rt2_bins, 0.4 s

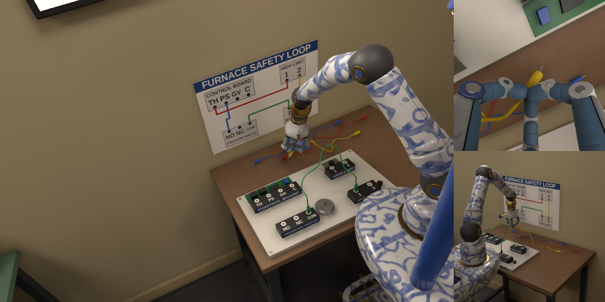R 551 150 124, 13 13 -98, 81 56 18, 1, tips 0 -10 132, 5 2 130, -7 7 132. Base. Camera -289 593 947, 76 -16 -63, -35 -92 -19

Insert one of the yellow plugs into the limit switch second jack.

0 99 74 130 47 112 147 255 128 130 127 126 127 127 129 127 127 128 128 128
